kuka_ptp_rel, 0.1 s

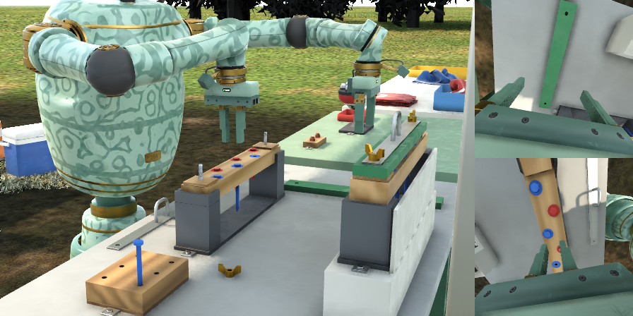R joints 94 23 -80 106 -135 120 -60, 444 -51 197, 2 2 -100, -98 -21 -2, 23. L joints 104 40 -95 71 129 -107 77, 600 291 189, 0 -1 -100, 21 -98 1, 110. Torso joints 286. Base. Camera 1234 -1134 486, -57 79 -24, 81 58 0

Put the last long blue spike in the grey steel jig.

R: PTP_REL {A1 0.32, A2 3.66, A3 0.14, A4 0.62, A5 0.62, A6 -0.15, A7 -2.88}
R: GRIP(28.2)
L: PTP_REL {A1 0.09, A2 0.00, A3 0.00, A4 0.00, A5 0.07, A6 -0.08, A7 0.03}
